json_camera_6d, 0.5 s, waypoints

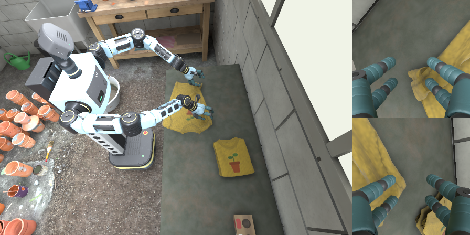R 196 -13 1054, 71 35 61, 68 -12 -73, 44, tips 18 -30 131, 19 30 131, -19 30 131, -19 -30 131. L 163 -260 1196, 72 35 60, -47 88 4, 44, tips 19 31 131, 19 -30 131, -19 -30 131, -19 30 131. Base. Camera 1805, -11 -50 -86
{"right": {"position": [0.196, -0.013, 1.054], "rotation": [0.183, -0.929, 0.321, 0.675, -0.119, -0.728], "gripper": 0.044, "thumb": [0.018, -0.030, 0.131], "index": [0.019, 0.030, 0.131], "middle": [-0.019, 0.030, 0.131], "ring": [-0.019, -0.030, 0.131]}, "left": {"position": [0.163, -0.260, 1.196], "rotation": [0.514, 0.316, -0.798, -0.472, 0.880, 0.044], "gripper": 0.044, "thumb": [0.019, 0.031, 0.131], "index": [0.019, -0.030, 0.131], "middle": [-0.019, -0.030, 0.131], "ring": [-0.019, 0.030, 0.131]}, "base": [0.000, 0.000, 0.000]}

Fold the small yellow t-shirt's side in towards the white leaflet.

{"right": {"position": [0.151, -0.024, 1.030], "rotation": [0.178, -0.905, 0.386, 0.820, -0.080, -0.566], "gripper": 0.048, "thumb": [0.018, -0.032, 0.131], "index": [0.019, 0.032, 0.131], "middle": [-0.019, 0.033, 0.131], "ring": [-0.019, -0.033, 0.131]}, "left": {"position": [0.141, -0.282, 1.179], "rotation": [0.398, 0.605, -0.689, -0.742, 0.654, 0.146], "gripper": 0.048, "thumb": [0.019, 0.032, 0.131], "index": [0.019, -0.032, 0.131], "middle": [-0.019, -0.032, 0.131], "ring": [-0.019, 0.032, 0.131]}, "base": [0.000, 0.000, 0.000]}
